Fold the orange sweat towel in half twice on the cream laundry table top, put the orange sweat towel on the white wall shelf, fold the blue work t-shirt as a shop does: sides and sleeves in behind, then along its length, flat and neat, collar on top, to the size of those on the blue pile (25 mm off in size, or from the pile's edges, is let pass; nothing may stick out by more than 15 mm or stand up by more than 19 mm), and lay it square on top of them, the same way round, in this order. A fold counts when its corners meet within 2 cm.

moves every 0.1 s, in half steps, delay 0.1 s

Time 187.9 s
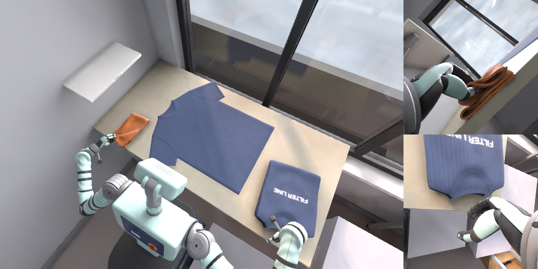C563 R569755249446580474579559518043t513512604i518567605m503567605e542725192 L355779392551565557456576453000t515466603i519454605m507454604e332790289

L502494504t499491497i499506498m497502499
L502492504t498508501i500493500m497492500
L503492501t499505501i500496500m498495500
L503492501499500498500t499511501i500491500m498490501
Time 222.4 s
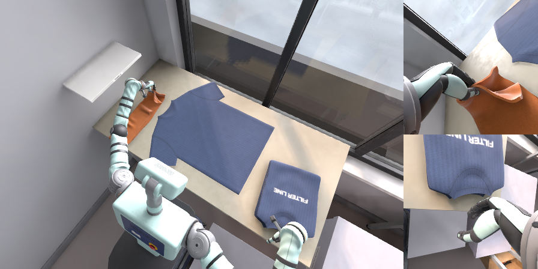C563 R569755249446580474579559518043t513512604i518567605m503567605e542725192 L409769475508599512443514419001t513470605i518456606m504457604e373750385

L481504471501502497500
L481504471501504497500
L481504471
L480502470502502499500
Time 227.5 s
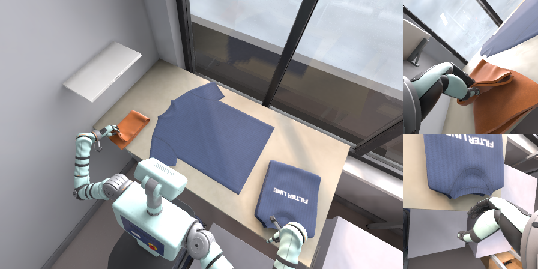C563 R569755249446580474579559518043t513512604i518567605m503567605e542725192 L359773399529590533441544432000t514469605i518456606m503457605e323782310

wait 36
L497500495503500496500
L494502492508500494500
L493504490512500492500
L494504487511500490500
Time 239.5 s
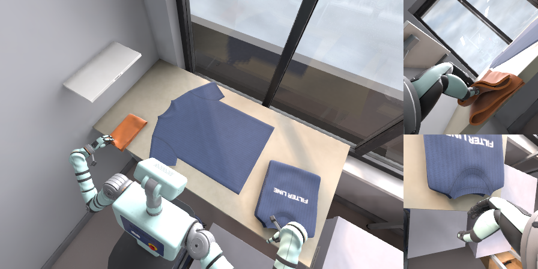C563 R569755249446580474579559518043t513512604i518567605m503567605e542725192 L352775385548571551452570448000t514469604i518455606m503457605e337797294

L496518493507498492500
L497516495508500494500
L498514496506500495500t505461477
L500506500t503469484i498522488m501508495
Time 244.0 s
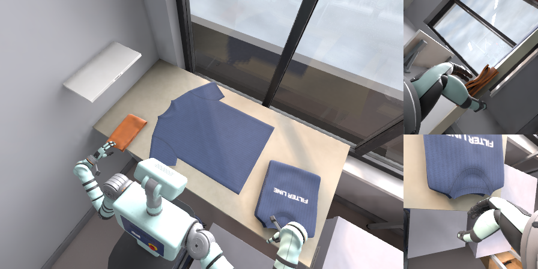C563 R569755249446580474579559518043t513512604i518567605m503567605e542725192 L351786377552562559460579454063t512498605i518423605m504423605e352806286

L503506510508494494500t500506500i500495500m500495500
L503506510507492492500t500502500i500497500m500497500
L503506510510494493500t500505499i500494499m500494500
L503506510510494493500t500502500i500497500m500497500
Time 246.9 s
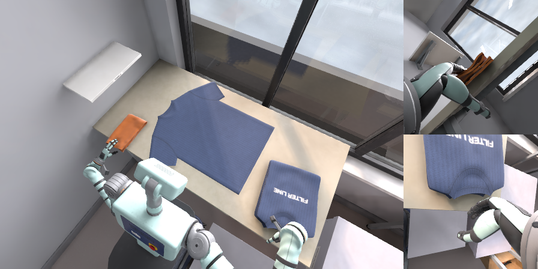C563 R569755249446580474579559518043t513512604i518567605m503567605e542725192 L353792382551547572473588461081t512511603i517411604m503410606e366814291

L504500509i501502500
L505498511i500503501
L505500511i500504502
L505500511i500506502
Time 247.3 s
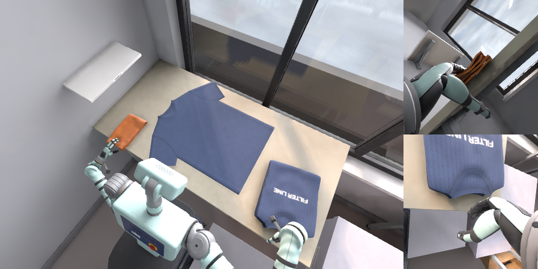C563 R569755249446580474579559518043t513512604i518567605m503567605e542725192 L354792384551547572473588462081t512511603i518413604m503410606e366814292

L505500511i500507502
L507500510
L505500511i500506501
L505500511
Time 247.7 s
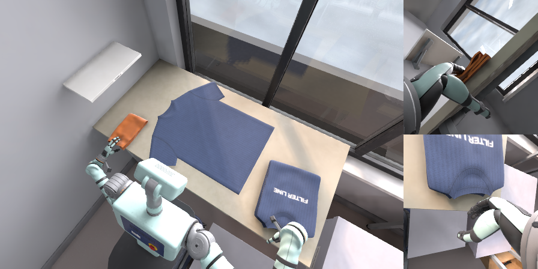C563 R569755249446580474579559518043t513512604i518567605m503567605e542725192 L356793387551547572473588462081t512511603i518416605m504410606e367815294

L505502511i499506501m500501499
L506502513m500500499
L504500509i499506501
Li500507501
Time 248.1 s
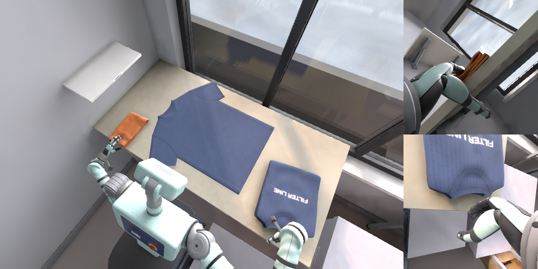C563 R569755249446580474579559518043t513512604i518567605m503567605e542725192 L357792389551547572473588462081t512511603i517417605m504410605e367815296

Li500508502m500500501
L498502501
Li500508502
hold
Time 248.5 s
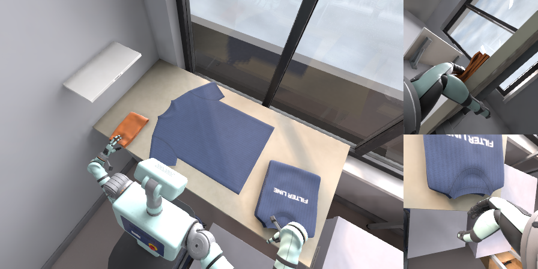C563 R569755249446580474579559518043t513512604i518567605m503567605e542725192 L357792389551547572473588462081t512510603i517418606m504410606e367815296

L499502503
L500502504i500508501
L504502507
L504502509
L504504509
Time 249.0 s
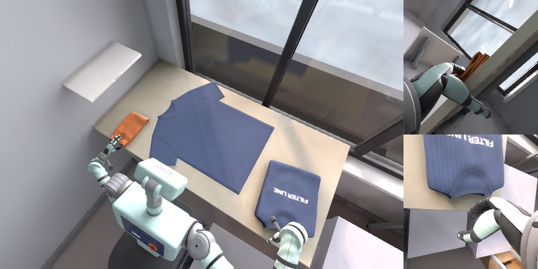C563 R569755249446580474579559518043t513512604i518567605m503567605e542725192 L358792390551547572473588462081t512510603i517418606m504410606e368815297

L502504508
L502502508
hold
hold
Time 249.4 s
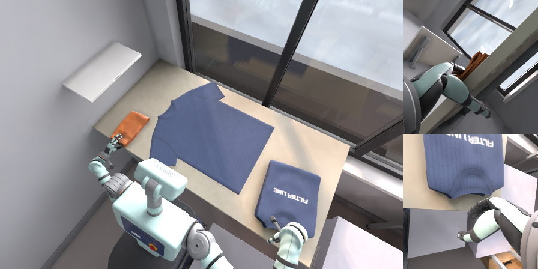C563 R569755249446580474579559518043t513512604i518567605m503567605e542725192 L359792391551547572473589462081t512510603i518418606m504410606e368816298

L498496501
L497488499
L497484499
L496482497
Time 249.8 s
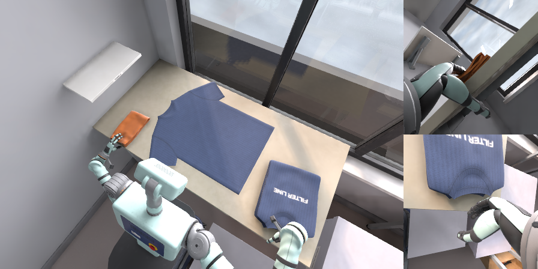C563 R569755249446580474579559518043t513512604i518567605m503567605e542725192 L359791392551547572473588462081t512510603i517421606m504410606e367815298

L496480496
L496480496
Li500494499
Li500488498
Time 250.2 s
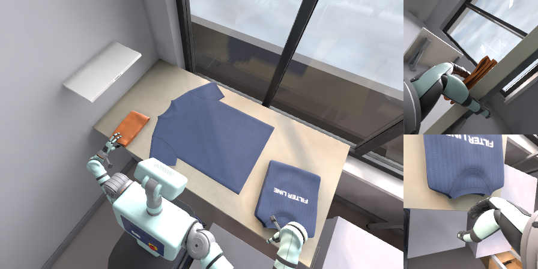C563 R569755249446580474579559518043t513512604i518567605m503567605e542725192 L358787391551547572473588461080t512510603i517425607m504410606e365815297

Li500488498
L499496498i500492498
hold
hold
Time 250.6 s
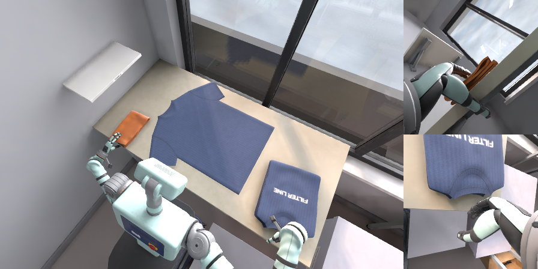C563 R569755249446580474579559518043t513512604i518567605m503567605e542725192 L358787391551547572473588461081t512510603i517411604m504410606e365815297

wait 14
L500500491502498499500
L505502484502496499500
L508504480501496497500
L506504481503496496500
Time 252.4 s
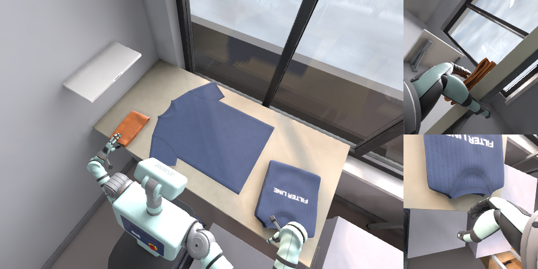C563 R569755249446580474579559518043t513512604i518567605m503567605e542725192 L359787389550547573474588462081t512510603i517411604m504410606e367815295

L504506485504496498500
L503510487504496498500
L501512493
L499512498
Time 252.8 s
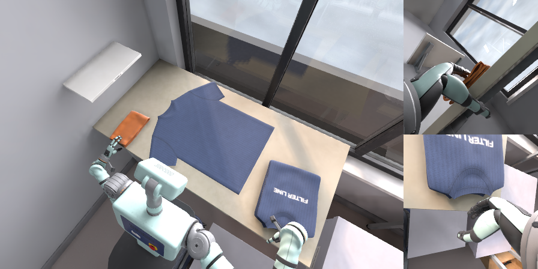C563 R569755249446580474579559518043t513512604i518567605m503567605e542725192 L361789386548544576476590463081t512510603i517411604m504410606e372816292

L499514498e502496490
L499514498500498500500e497494486
L497508499
hold
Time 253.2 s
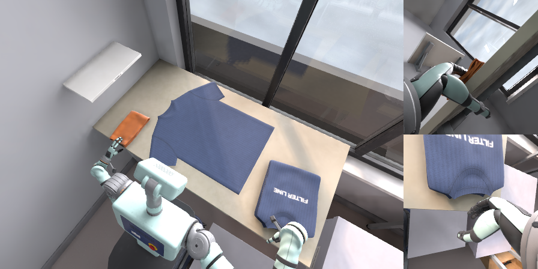C563 R569755249446580474579559518043t513512604i518567605m503567605e542725192 L361792386548544576477590463081t512510603i517411604m504410606e373815290

hold
L495498494i501500500
L492498488e488494484
L491498487m500501499e483490479
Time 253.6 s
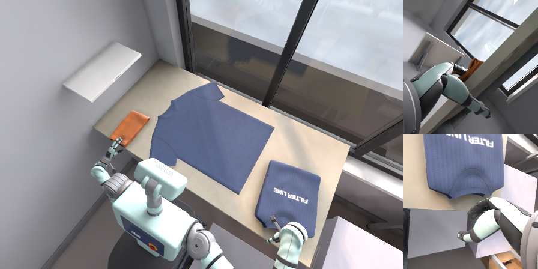C563 R569755249446580474579559518043t513512604i518567605m503567605e542725192 L360793385547544576477590463081t512510603i518410604m504410606e373815289

L490498489e485490483
L490500489e488490484
L491500487e488492484
L491498487e488492484
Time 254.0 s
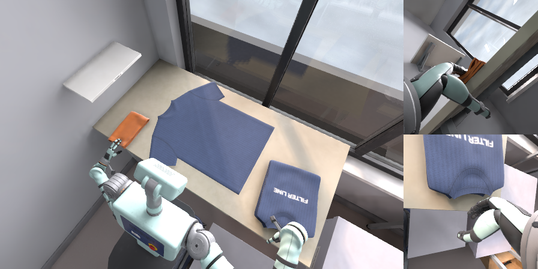C563 R569755249446580474579559518043t513512604i518567605m503567605e542725192 L359793382547544576477590463081t512511603i518411604m504410605e369812284

L492498488m500501501e488490484
L491498487
L489500487i499500500
L490500489500502500500
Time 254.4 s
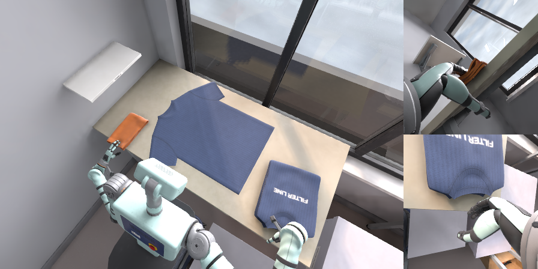C563 R569755249446580474579559518043t513512604i518567605m503567605e542725192 L357793380547544576477590463081t512511603i518411604m504410605e367811281

L492498488
L494498492m499501500
hold
Li500501500
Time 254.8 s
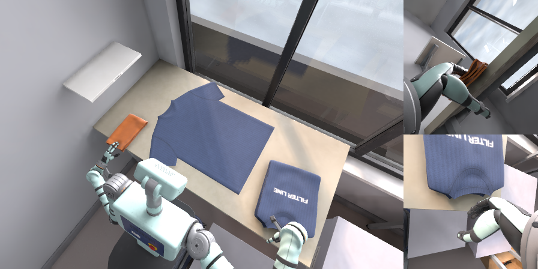C563 R569755249446580474579559518043t513512604i518567605m503567605e542725192 L356793378548544576476590463081t512511603i517410604m503410605e367810280

hold
Lt500498501i500502501m500503500
L498496501t501496501i500506502m501502500
L498494501t500498500i500504501m501502500
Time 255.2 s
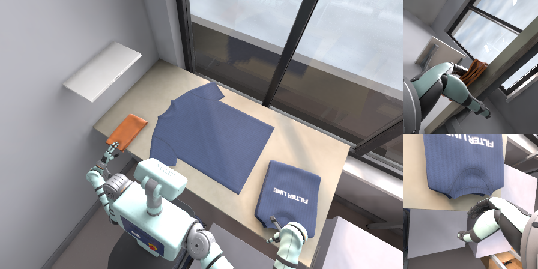C563 R569755249446580474579559518043t513512604i518567605m503567605e542725192 L356793378548544576476590463081t512510603i517411604m503411605e367810280

L500494500t500497501i500503501
L501494502t500491503i500506502m500504501
L499494503t500496500i500504500m500505500
L498494501t500499500i500501500m500501500
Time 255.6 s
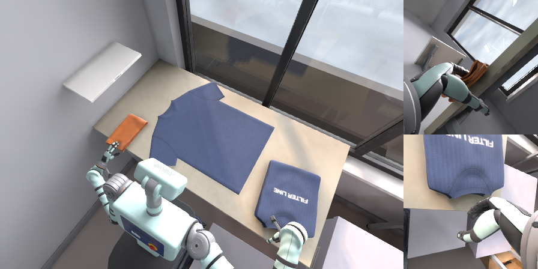C563 R569755249446580474579559518043t513512604i518567605m503567605e542725192 L356792378548544576476590463078t513505605i517415606m504413605e366810280

L498494501t500494501i500505500m500503500
L501492502t500498500i500503500m500504500
L501492502i500503499m500505500
L498494501t500501499i500502500m500505500
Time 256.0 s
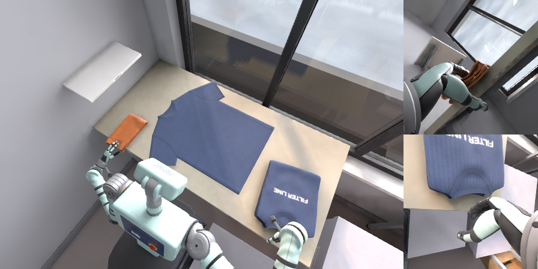C563 R569755249446580474579559518043t513512604i518567605m503567605e542725192 L356791379548544576476590463068t513499606i517420606m504417605e366810280

L498494501t500499499i500504500m500505500
L500492500t500498499i500505500m500505500
L500492500t500497500m500505500
L498494501t500495500i500504500m500505500
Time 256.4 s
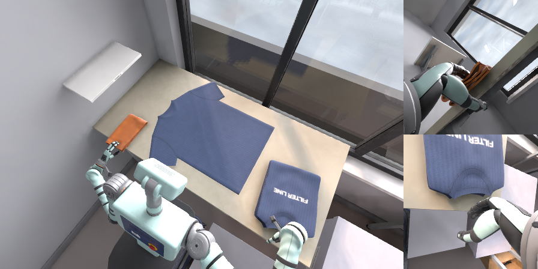C563 R569755249446580474579559518043t513512604i518567605m503567605e542725192 L357789379548544576476590463063t513499605i517424605m504423605e365810280

L498494501501500497500t500495500i500505500m500505500
L501492502t500496500i500505500m500505500
L501492502t500496500i500505500m500505500
L498494501t500496500i500505500m500505500
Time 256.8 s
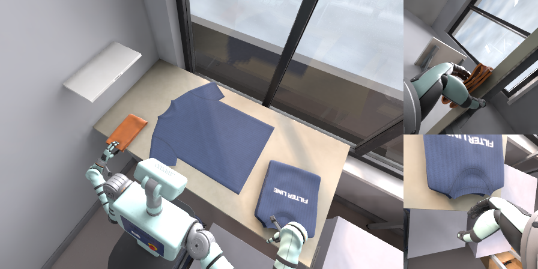C563 R569755249446580474579559518043t513512604i518567605m503567605e542725192 L357788380548543576477590463051t513493605i517429605m504429605e365810281

L498494501t500496500i500505500m500505500
L498492501t500496500i500505500m500505500
L500492500t500496500i500505500m500505500
L500494500t500496500i500505500m500506500
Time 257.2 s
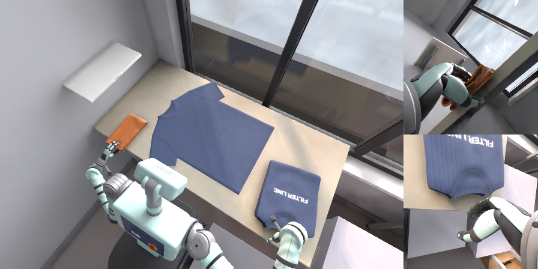C563 R569755249446580474579559518043t513512604i518567605m503567605e542725192 L357787380548543576477590463042t513489605i517434605m504434606e364810281

L499494503t500496500i500504500
L499494503t500496500i500505500m500505500
L500494500t500496500
L500492500t500495500i500505500m500505500
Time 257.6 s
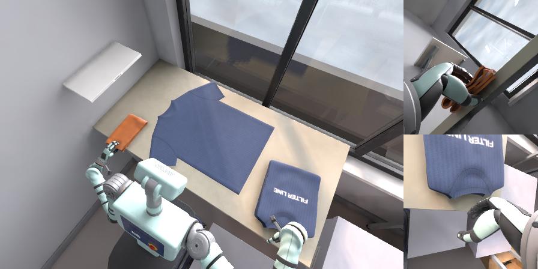C563 R569755249446580474579559518043t513512604i518567605m503567605e542725192 L358786381548543576477590463032t513485605i517440605m504440606e364810282

L498492501t500495500
L498494501t500495500i500505500m500505500
L500494500t500495500m500504499
L500492500t500495500
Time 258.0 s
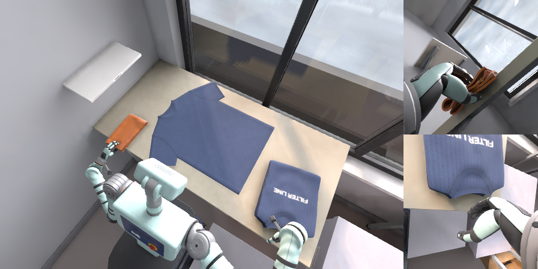C563 R569755249446580474579559518043t513512604i518567605m503567605e542725192 L358785381548543576477590463022t513479605i517444606m504444606e363810282

L498494501t500493498i500506498m500504498
Lt501485495i500511496m500507497
Lt501483494i500513496m500508498
Lt502485495m500507498
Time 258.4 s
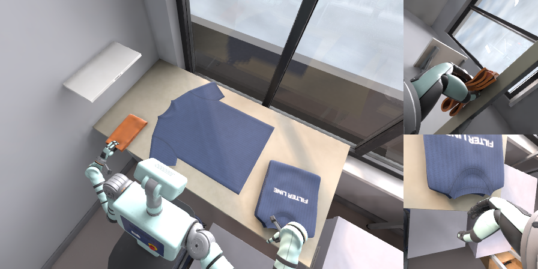C563 R569755249446580474579559518043t513512604i518567605m503567605e542725192 L358784381548543576477590463011t513472603i517449605m504448605e363810282

Lt501485495i499512496
Lt501484494i499513495m500507497
Lt502483493m500508497
hold
Li499514495
Lm500508497
hold
Lt502482493i500514494m500509497
hold
Li499515494
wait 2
Lm501509496
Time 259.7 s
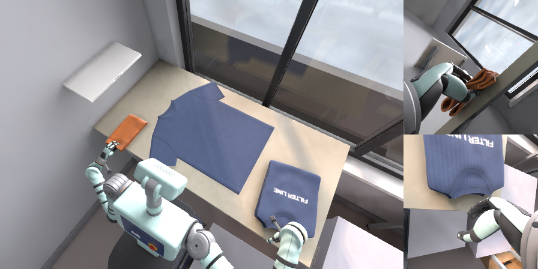C563 R569755249446580474579559518043t513512604i518567605m503567605e542725192 L358784381548543576477590463007t513471603i516451605m503451606e363810282

hold
R497490499 L497494499
R496482497e494472496 L497486499t502481492e498486496
R496474497501500497500e492452493 L497476499e497474495
R496466496e495446494 L496468497502500499500t502481493e497466495
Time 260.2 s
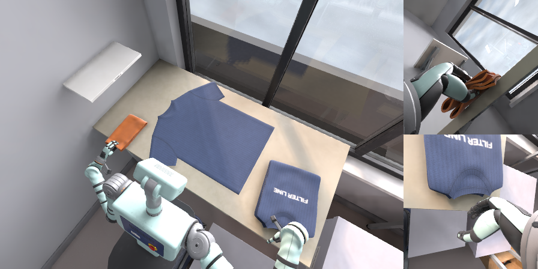C563 R569752249446580474579559518043t513512604i518567605m503567605e541723192 L358782381548543576477590463007t513470603i516451605m503451606e362809282

R496462497e498444496 L498464496e495462494
R497456499e500442496 L499456498e493458495
R497450499e501444497 L497450499e489454496
R499448498e503450496 L497450499i500516494e488454495
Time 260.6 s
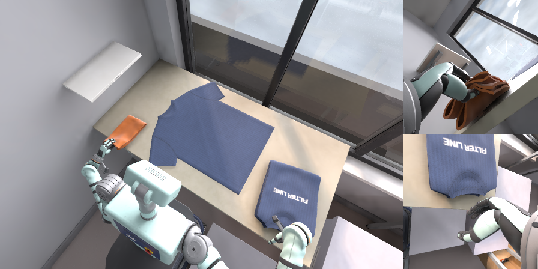C563 R569744249447581474579558518043t513512604i518567605m503567605e540710190 L358773381549542576478591464006t513470603i516451606m503451606e361800281

R497452499e504454498 L497452499e493456495
R497456499e503456496 L497458499e496458497
R497458499502500499500e503456496 L499460498t502481492m501509496e497458495
R497458499e503456496 L499458498i501516493e496458496
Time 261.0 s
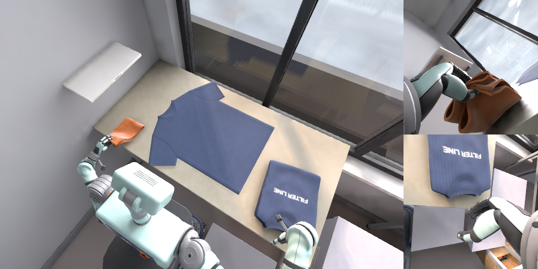C563 R569733248447581474579558518043t513512604i518567605m503567605e541699190 L358763381549542576478591464006t512470604i516451606m503451606e359790280

R499456498e502454499 L497456499e496458496
R498456501e502454499 L497456499e494458496
R497458499e502456499 L497458499t502480492e496458496
R497456499e502456499 L497458499e496458496
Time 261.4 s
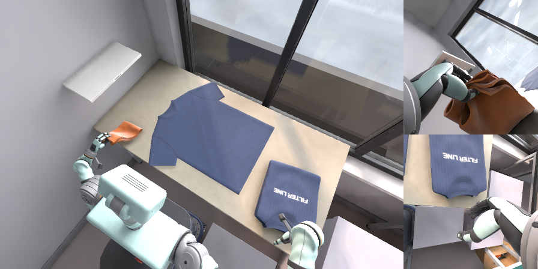C563 R569724248447581475579558519043t513512604i518567605m503567605e541689189 L358753381549543576478590464006t514470604i518451606m503451606e358781279

R497456499e502454499 L499458498e496458496
R499460498e502456499 L499460498e498460496
R499458498500500500500e500456500 L497458499e496458496
R498454501e500454500 L498456501e491458496
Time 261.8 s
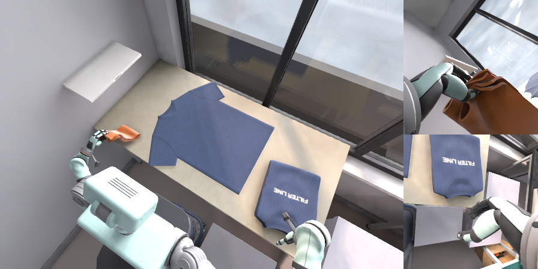C563 R569716248447581474579558518043t513512604i518567605m503567605e542679189 L358745381549543576478591464006t514470604i519451606m503451606e357771278

R498456501e500456500 L498458501e494460496
R497460499e500458500 L497460499e496460497
R498458501e500456500 L499458498e496458496
R498456501e501456502 L500456500e494458496
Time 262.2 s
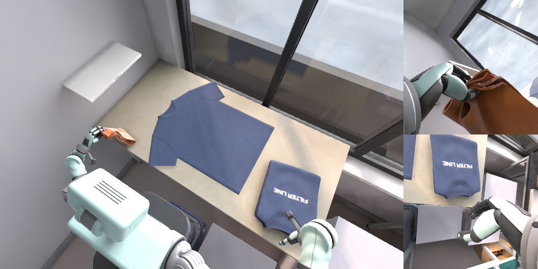C563 R569706249446581474579558518043t513512604i518567605m503567605e542669189 L358736381549543576478590464006t514470604i519451606m503451606e355762278

R498458501e500458500 L498460501e496460497
R500460500e500458500 L498462501m501510495e496460497
R500458500e500458500 L500460500e496460496
R498458501500500500500e500458500 L499460498e496460496
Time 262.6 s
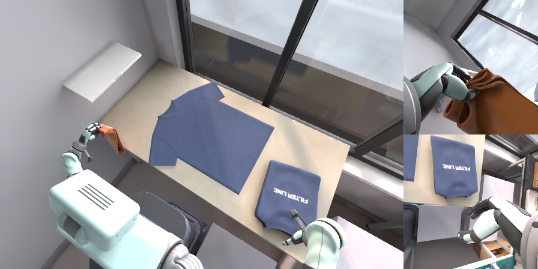C563 R569698249447581474579558519043t513512604i518567605m503567605e542659189 L358727381549543576478590464006t514470604i519451606m504451606e354753277

R498460501e501458502 L497458499e494460496
R498458501e501458502 L498458501e494458496
R498458501e500458500 L498460501e495458498
R498460501e501458502 L498460501e496458497
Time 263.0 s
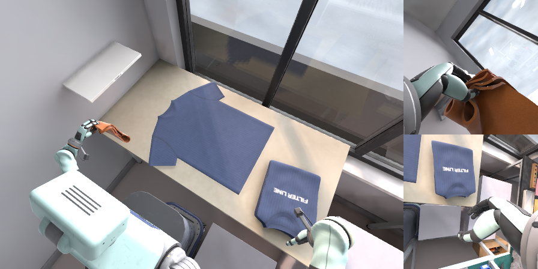C563 R569689249446580474579559518043t513512604i518567605m503567605e542650189 L358718381548543576477590464006t514470604i519451606m504451606e353744276

R498458501498500501500e501458502 L500460500e494458496
R500460500e501458502 L500462500498500501500e496458496
R500468500e499460498 L498470501e498458496
R498476501e499468498 L498478501e498466496
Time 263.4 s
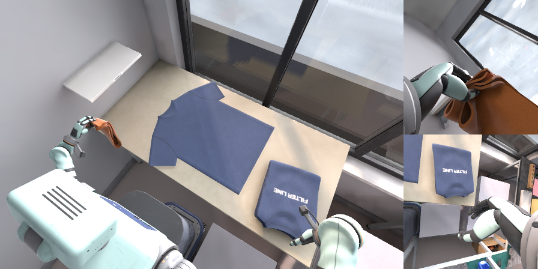C563 R569681249446580474579559518043t513512604i518567605m503567605e542641190 L358710381548543576477590463006t514470604i519451606m504451606e352734276

R498484501 L500484500e498480496
Le495494498
hold
hold
